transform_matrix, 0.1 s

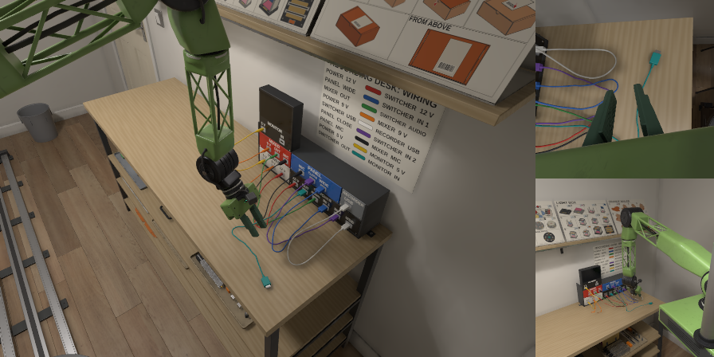R 826 -8 917, 32 -49 -81, -85 -53 -2, 30. Base. Camera 579 -613 1676, 31 70 -65, 92 -40 1
matrix: 0.424 -0.848 0.319 0.826 -0.695 -0.530 -0.486 -0.008 0.581 -0.015 -0.814 0.917; gripper: 0.030
base: 0.000 0.000 0.000

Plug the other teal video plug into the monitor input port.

matrix: 0.310 -0.920 0.239 0.812 -0.752 -0.391 -0.530 -0.038 0.581 -0.015 -0.814 0.915
